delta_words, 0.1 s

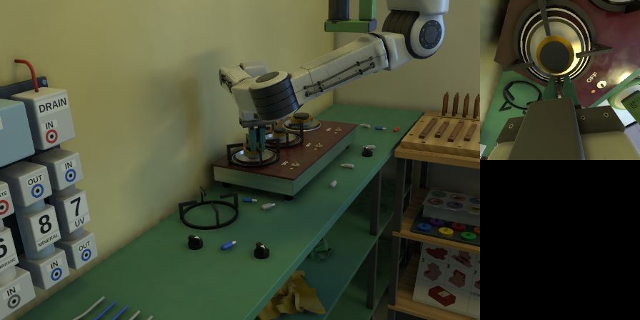R 25 518 1419, 0 100 0, 97 0 24, 16. Base. Camera 658, -2 37 93, 100 6 0

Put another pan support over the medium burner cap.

R right 0 tipaway 0 B500500500
